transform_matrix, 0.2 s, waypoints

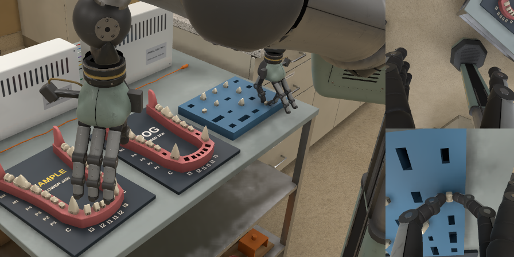R 184 -605 48, -1 0 -100, -86 50 0, 9, tips 0 -15 145, 23 94 136, 0 12 146, -23 95 135. L 425 316 403, 0 0 -100, 0 -100 0, 126, tips 0 76 145, 23 -74 147, 0 -74 147, -23 -74 147. Base. Camera 203 929 882, 13 -83 -54, -98 -18 5
right matrix: -0.502 -0.865 -0.006 0.184 -0.865 0.502 -0.002 -0.605 0.005 0.004 -1.000 0.048; gripper: 0.009; thumb: 0.000 -0.015 0.145; index: 0.023 0.094 0.136; middle: 0.000 0.012 0.146; ring: -0.023 0.095 0.135
left matrix: 1.000 0.001 -0.002 0.425 0.001 -1.000 0.001 0.316 -0.002 -0.001 -1.000 0.403; gripper: 0.126; thumb: 0.000 0.076 0.145; index: 0.023 -0.074 0.147; middle: 0.000 -0.074 0.147; ring: -0.023 -0.074 0.147
base: 0.000 0.000 0.000

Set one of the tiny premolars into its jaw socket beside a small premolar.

right matrix: -0.502 -0.865 -0.007 0.184 -0.865 0.502 -0.002 -0.605 0.005 0.005 -1.000 0.051; gripper: 0.000; thumb: 0.000 -0.014 0.145; index: 0.023 0.099 0.132; middle: 0.000 0.010 0.146; ring: -0.023 0.095 0.134
left matrix: 1.000 0.001 -0.001 0.425 0.001 -1.000 0.001 0.316 -0.001 -0.001 -1.000 0.403
